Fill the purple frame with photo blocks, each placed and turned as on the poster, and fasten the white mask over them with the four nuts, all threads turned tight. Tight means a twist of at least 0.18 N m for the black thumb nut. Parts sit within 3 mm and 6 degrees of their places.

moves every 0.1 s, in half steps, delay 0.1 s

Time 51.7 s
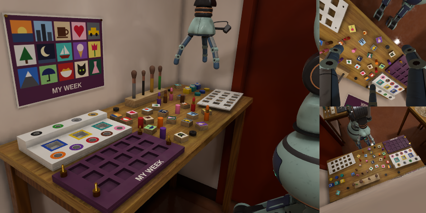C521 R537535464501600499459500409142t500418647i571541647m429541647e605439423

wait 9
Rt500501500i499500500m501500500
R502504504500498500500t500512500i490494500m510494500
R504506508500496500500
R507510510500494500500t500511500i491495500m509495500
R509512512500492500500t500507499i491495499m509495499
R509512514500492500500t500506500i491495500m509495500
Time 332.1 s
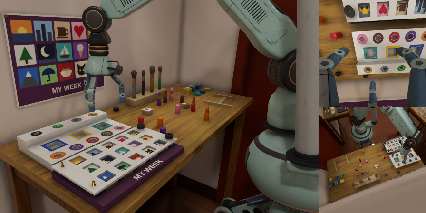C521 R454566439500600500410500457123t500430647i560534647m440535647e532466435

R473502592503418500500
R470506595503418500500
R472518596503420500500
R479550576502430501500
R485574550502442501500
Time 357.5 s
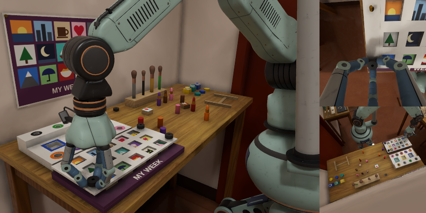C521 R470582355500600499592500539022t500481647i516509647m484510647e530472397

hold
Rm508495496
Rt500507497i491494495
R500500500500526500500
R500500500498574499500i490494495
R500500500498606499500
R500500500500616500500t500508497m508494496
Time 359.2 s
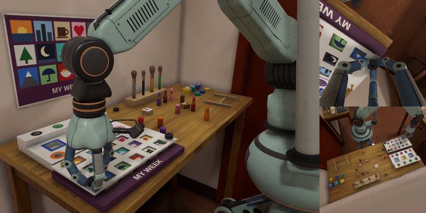C521 R470582355500600501441500419019t500482646i515509646m485510646e530473397

R502500501498618499500
R502500501500618500500
R502500501500618500500
R502500501498618499500
R502500501498618499500
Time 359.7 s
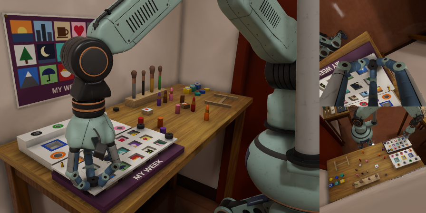C521 R470582355500600501402500519019t500482646i515509646m485510646e530473397

R502500501498618499500i487492493m509491494
R502500501500618500500
R503500500500618500500
R503500500498618499500
R503500500498616499500
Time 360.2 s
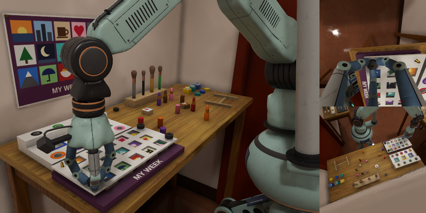C521 R470582356501600500474500597019t500482646i515509646m486509646e530473397

R501500498500618500500
R501500498500618500500
R501500498500592500500
R501500498500544500500
Rt500508497i488494494m506493496
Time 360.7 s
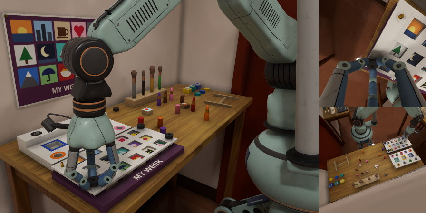C521 R470583356500600500565500576019t500482646i515509646m486509646e530473397

Rt500509496i487494493m507492496
Ri486493493m508492496
Rt500505498i493496497m504496498
R500498500t500501500i500499500m501500500
R500498500500472500500t500498500i502501500m498501500
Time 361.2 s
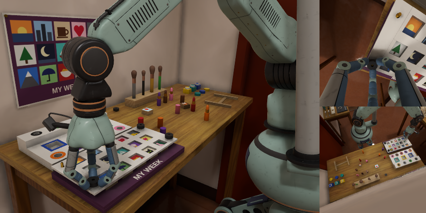C521 R470582356500600500566500576020t500481646i515509647m485509646e530473397

R501498498500424500500t500496500i504502500m497502500
R501500498500392500500t500496499m497502499
R500500500500384500500
R499500502500382500500t500499500i502501500m498501500
R499500502500382500500i502501500m498501501
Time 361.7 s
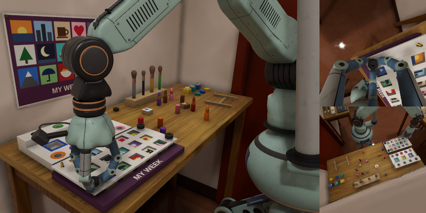C521 R470582355501600500489500599029t500476646i519511647m482511645e530473397

R500500500502382501500
R500500500502382501500m498501501
R500500500500382500500t500499500
R500500500500384500500m499500500
R500500500502384501500
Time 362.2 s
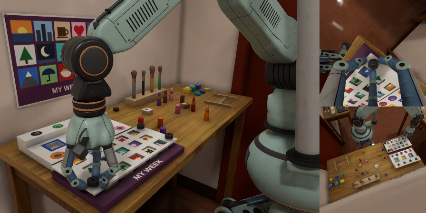C521 R470582356501600500406500533032t500476646i521512647m480512647e530473397

R500500500502382501500
R500500500500382500500
R500500500500382500500
R500500500502382501500
R500500500502382501500
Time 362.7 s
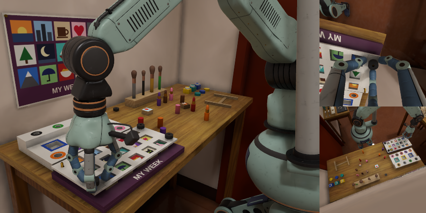C521 R470582356500600500429500429032t500476646i521512647m479512646e530473397

R500500500503384500500
R500500500503384500500
R501500498500384500500
R500500500500382500500
R500500500502382501500
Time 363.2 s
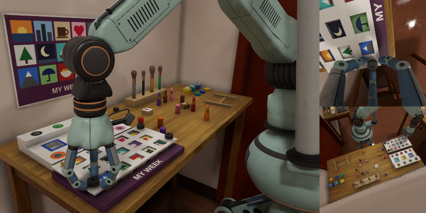C521 R470582355500600500522500402032t500476646i521512647m479512646e530472397

R500500500502382501500
R500500500500382500500
R500500500500382500500
R500500500502382501500
R500500500502382501500
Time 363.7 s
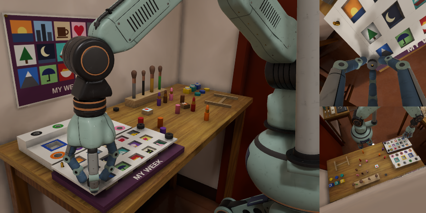C521 R470582355500600499599500489032t500476646i521512647m479512646e530472397

R500500500500410500500
R500500500500458500500
hold
R500500500
hold
Rt500505500i495497500m504498500
hold
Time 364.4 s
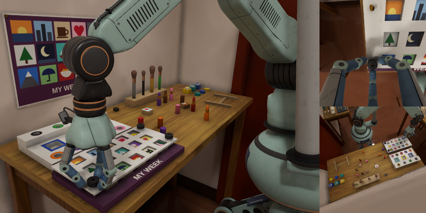C521 R470582355500600500592500540032t500476646i521512647m479512646e530473397

Rm504498500
Rt500499500i495497500m504497500
Rt500499500i495497500m504497500
R500500500i499500499m504497500
Rt500503499i496498497m503498498
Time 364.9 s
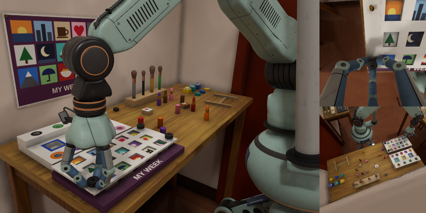C521 R470582356500600500592500540023t500478647i516509648m484509647e530473397

Rt500507498i491495495m508496496
Rt500508497i489494495m509495495
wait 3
R500500500500526500500
R500500500500574500500
R500500500500608500500
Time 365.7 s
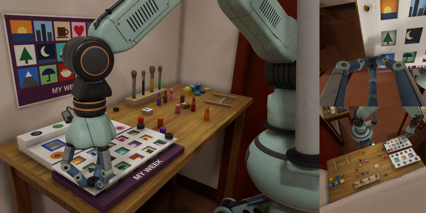C521 R470582355500600500597500525020t500480646i515508647m485509646e530473397

R500500500498616499500
R500500500498618499500t500507497i488495494m510494494
R499500502500618500500t500508497i486495494m511493494
R499500502500620500500t500509496i486495493m512492493
R500498500500620500500
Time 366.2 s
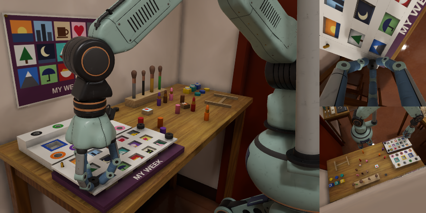C521 R470582355499600500566501425020t500481646i515508647m485509646e530473397

R500500500498616499500t500508497i486494493
R500500500498618499500m511492494
R499498502498618499500
R499500502500618500500
R499500502500620500500
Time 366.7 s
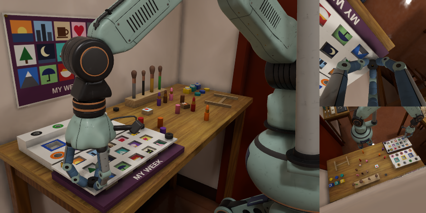C521 R470582355500600500461500408019t500482646i515508647m485509646e530473397

R500500500498618499500
R500500503498618499500
R500500503500616500500
R502500501500616500500t500507497i485495493m512491494
R502500501498618499500
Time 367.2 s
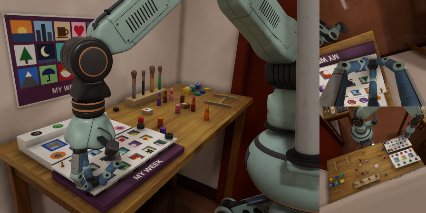C521 R470582355500600501400500495019t500482646i515509647m485509646e530473396

R502500501498620499500
R502500501500618500500
R502500501500618500500
R502500501498616499500
R502500501498618499500
